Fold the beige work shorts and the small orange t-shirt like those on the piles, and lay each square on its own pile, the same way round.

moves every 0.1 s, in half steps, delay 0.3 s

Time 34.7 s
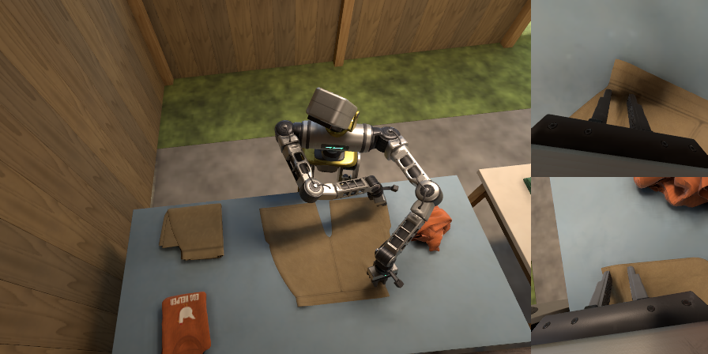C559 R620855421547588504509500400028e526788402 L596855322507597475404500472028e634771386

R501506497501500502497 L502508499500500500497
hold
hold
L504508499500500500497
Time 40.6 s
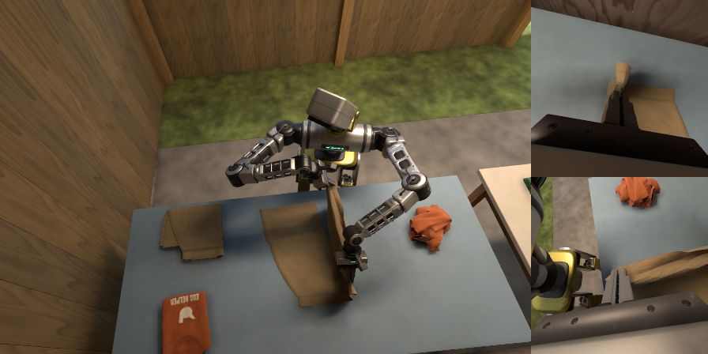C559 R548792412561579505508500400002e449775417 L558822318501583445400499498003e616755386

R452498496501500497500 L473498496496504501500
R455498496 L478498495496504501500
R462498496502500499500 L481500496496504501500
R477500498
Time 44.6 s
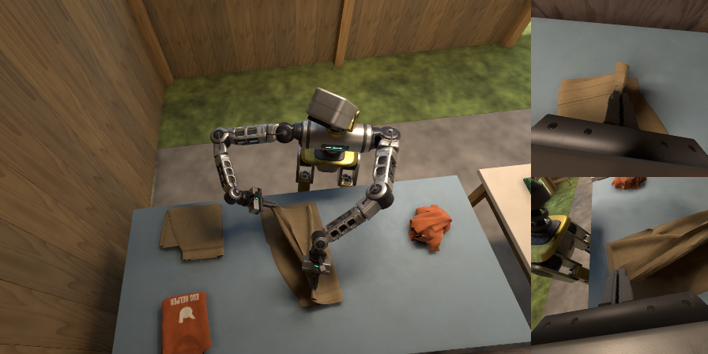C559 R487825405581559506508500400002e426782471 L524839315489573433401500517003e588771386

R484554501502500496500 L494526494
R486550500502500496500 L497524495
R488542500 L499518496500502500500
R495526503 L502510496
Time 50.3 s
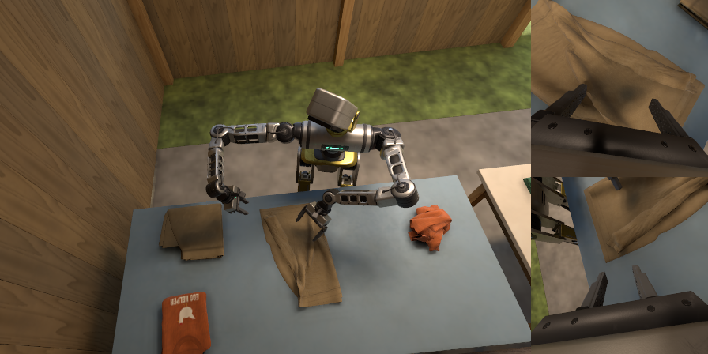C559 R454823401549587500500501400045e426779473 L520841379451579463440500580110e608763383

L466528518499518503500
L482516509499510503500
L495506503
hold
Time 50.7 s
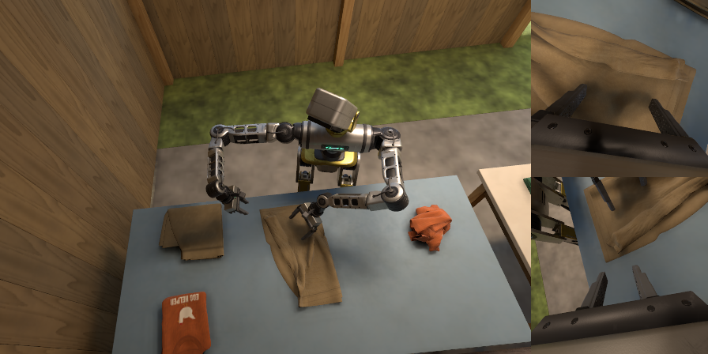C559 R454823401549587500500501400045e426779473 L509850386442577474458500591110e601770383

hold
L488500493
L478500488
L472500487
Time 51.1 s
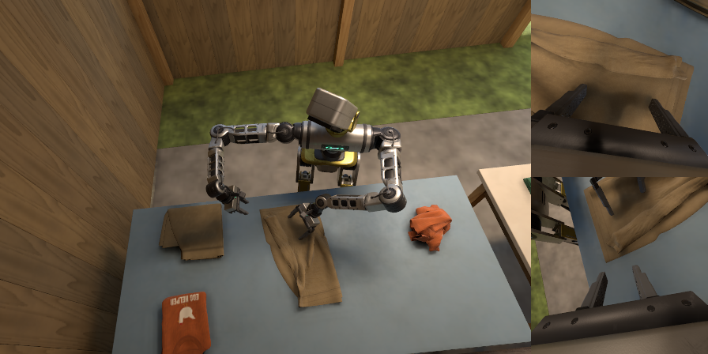C559 R454823401549587500500501400045e426779473 L508852387441577475461500592110e600772383

L470500486499502498500e468492506
L470500486e467490508
L470498486e471496507
L470496486e474494508
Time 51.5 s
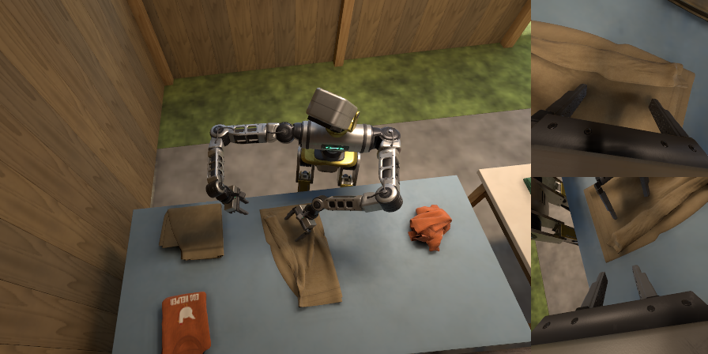C559 R454823401549587500500501400045e426779473 L503852384441577475461500592110e597772383

L470494486e472492509
L468490485e471490510
L467486486
L467488486e477502508
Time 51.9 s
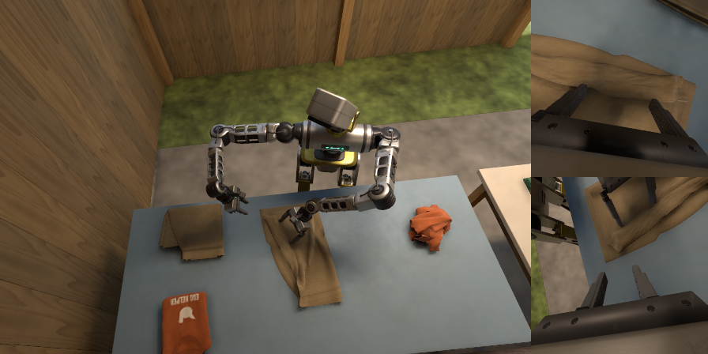C559 R454823401549587500500501400045e426779473 L497851382441577475462500592110e590771385

L467492486e488520503
L467496486e489530502
L467500486e482532505
L466502484
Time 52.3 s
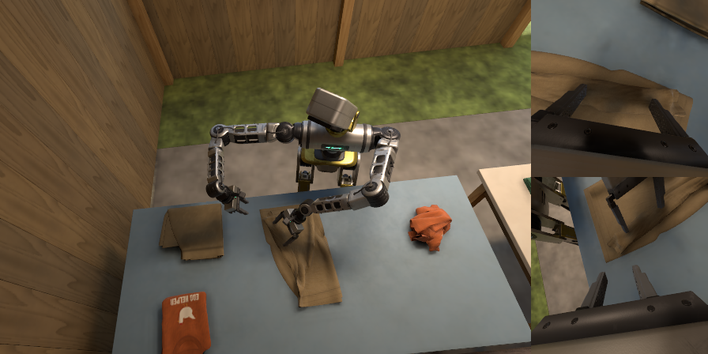C559 R454823401549587500500501400045e426779473 L489849378441577475462500592110e584769387

L465500483
L464500485e474526512
L464502485e477532513
L463502484e472532516
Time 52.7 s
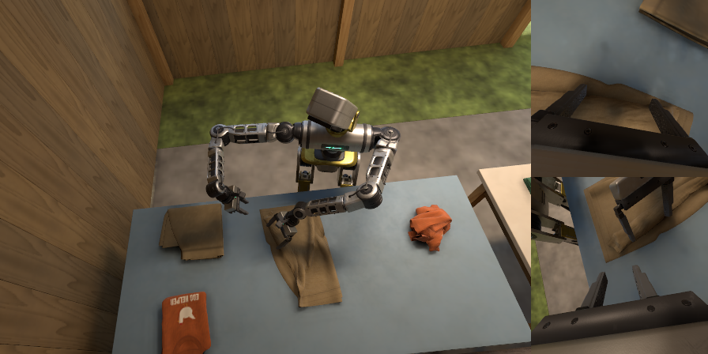C559 R454823401549587500500501400045e426779473 L482849375441577475462500592110e580776389

L458498484e464526521
L460498486e466522525
L465494487e474534522
L480494492500496500500e488538515
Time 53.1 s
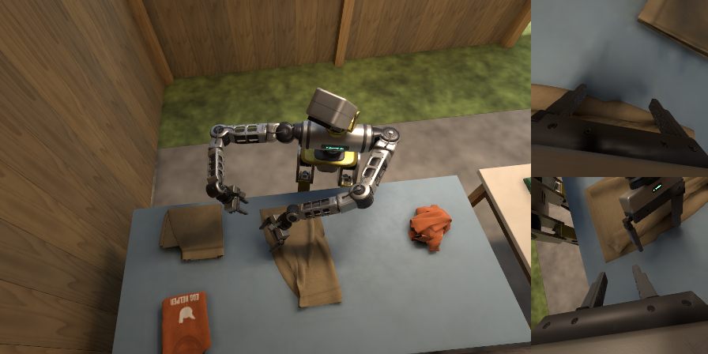C559 R454823401549587500500501400045e426779473 L473849372441577475462500592110e574782392

L495492496501494497500e496528508
L502486499501494497500e497516502
L503480498502494496500e501508502
L504470499502492496500e499496498
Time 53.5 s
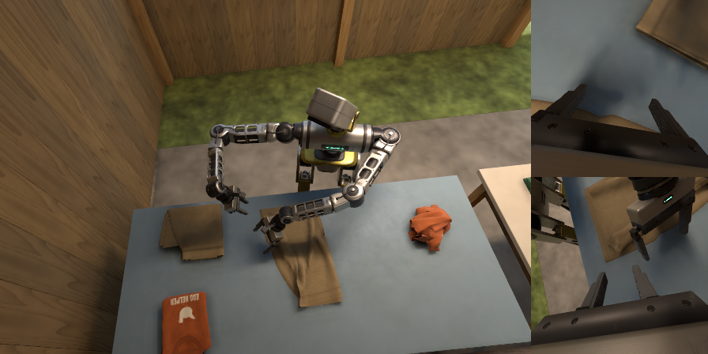C559 R454823401549587500500501400045e426779473 L467848369442578475460500592110e568789396

L506464501502492496500
L507462503502494496500
L508460502502494496500
L509456503502494496500
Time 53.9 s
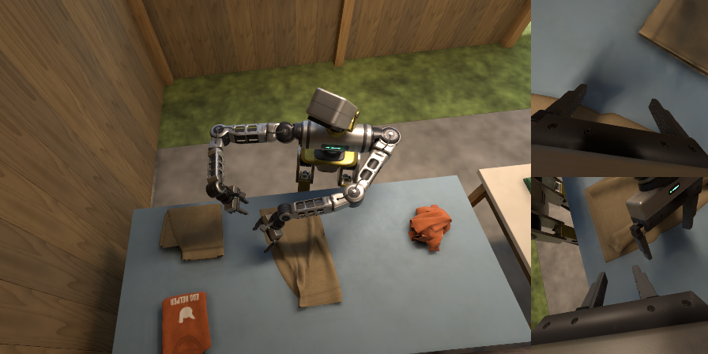C559 R454823401549587500500501400045e426779473 L468844369445579473456500590110e568790397

L512460504501494497500
L508476502501496497500
hold
hold
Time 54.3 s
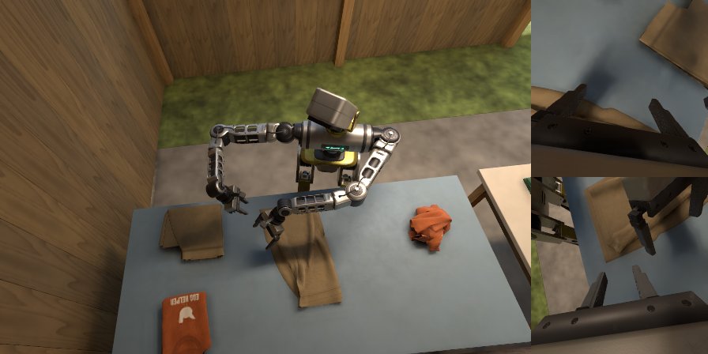C559 R454823401550587500500501400045e426779473 L470833370450582472451500587110e569785395

hold
R513504498499496506540 L524492503
R527506497498492511540 L549482506500498500500
R536508493498490516537 L567476504502496499500
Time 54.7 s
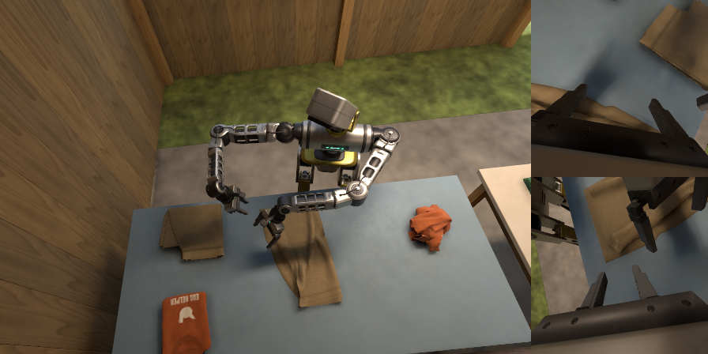C559 R454823401550587500500501400045e426779473 L470831370451582471450500587110e569783395

R538512492499488517500 L574474504502496499500
R543516493499486520500 L583472503502496499500
R549518491497486521500e504510462 L591472504502494499500
R553520489497486521500 L599474505503494498500
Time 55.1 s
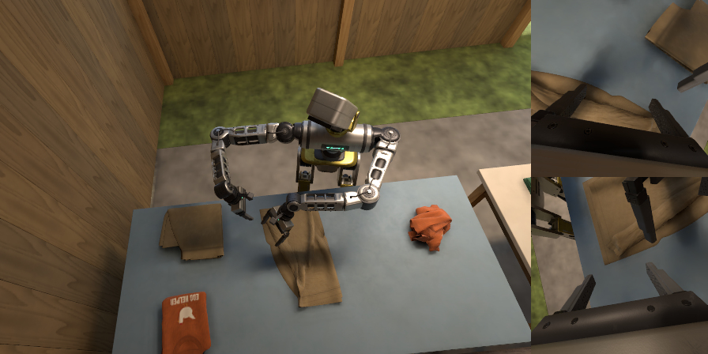C559 R460825400541591502506500400090e426781471 L482827371452582471449500586110e578780389

R556522487496486519500 L602476502502494496500
R559528488497486517500 L604482501502496496500
R562530488495488515500 L605486500502496496500
R563532487495488515500 L606488497
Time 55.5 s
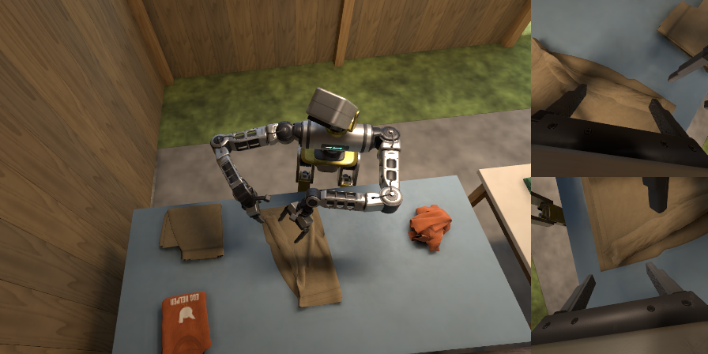C559 R470828398528596504515500401090e427784462 L500822372453583470445500584110e597776383

R562534485496488512500 L604490494503500498500
R559536485496490512500 L602492488504500495500
R558538486496490512500 L597494484e587492527
R554538488496490512500e534524446 L589496482502500496500e582494530
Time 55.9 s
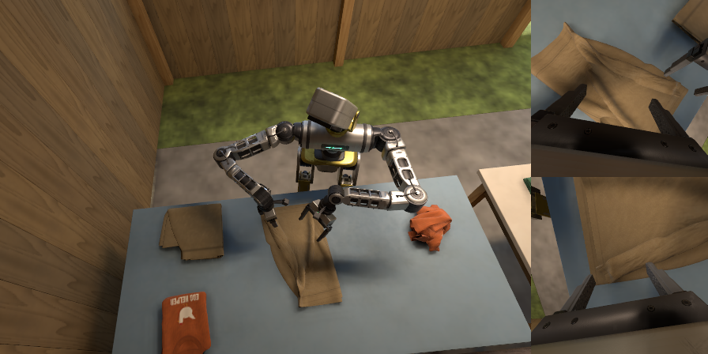C559 R485836395514599503526500404090e431790449 L526818371456584469443500582110e619774382

R550534489497492509500 L582498482e574498533
R543530489497492509500 L571500484503500498500
R535528491498494508500 L556500487
R520514494498496504500 L531498492
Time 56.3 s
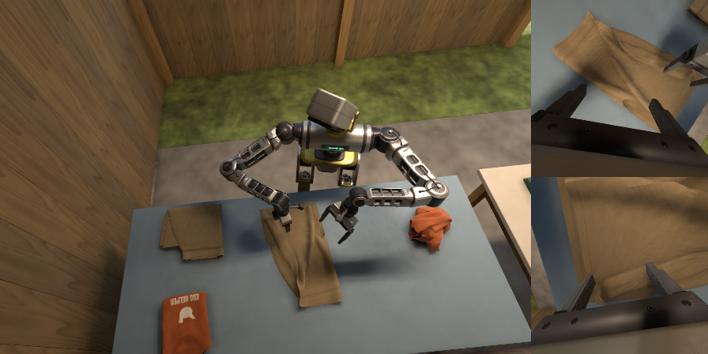C559 R497844392504600501534500406090e438797437 L546816367458586470443500582110e639773388

L511500498
hold
R500500500
hold
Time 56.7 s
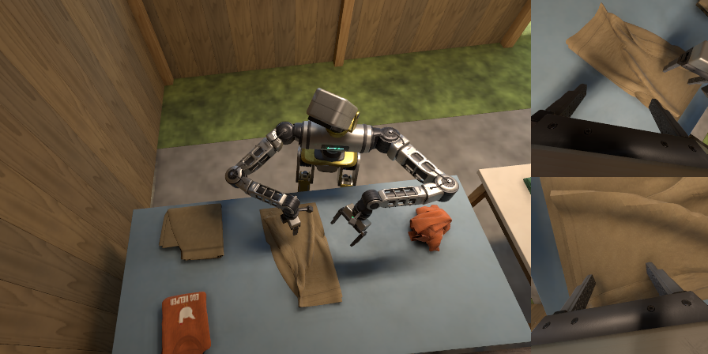C559 R504849390500600500537500407090e444800429 L556816365458586472443499582110e650773393

R500506500
R500510500
R500512500
R500512500
R500510500
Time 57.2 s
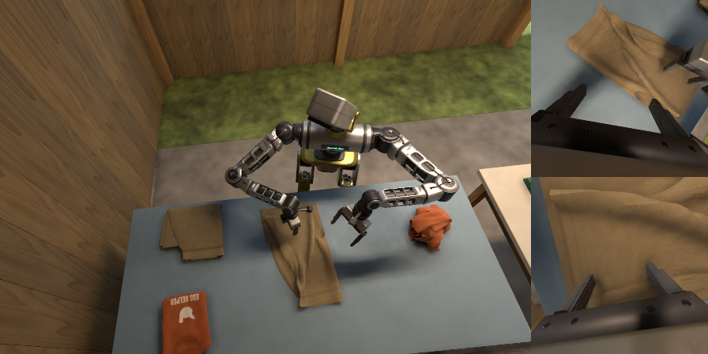C559 R504850390500600500537500407090e444801429 L556817365458586472443500582110e650774393

R500508500
R500508500
R500508500
R500506500
